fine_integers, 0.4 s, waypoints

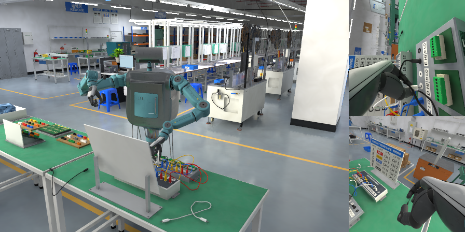R 521 -140 384, -12 46 -88, 99 -2 -14, 11, tips 17 29 106, 17 65 107, 6 43 74. L 519 256 75, 47 37 -80, -63 78 -1, 0, tips 15 -36 125, 17 -57 127, 7 -45 62. Base. Camera 1989 888 832, -90 -32 -28, -33 94 1
52063,-13960,38391,-19526,-18547,-3236,1055,1730,2881,10585,1749,6534,10734,649,4338,7436,51869,25628,7516,-8418,23714,2655,25,1483,-3587,12497,1714,-5702,12654,691,-4523,6247,0,0,0

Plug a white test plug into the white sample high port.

52069,-13961,38389,-19526,-18547,-3235,1136,1720,2862,10588,1740,6509,10732,646,4356,7379,51901,25589,6992,-8416,23720,2650,0,1677,-5414,11834,1912,-3758,11905,688,-4451,6328,-1,13,0
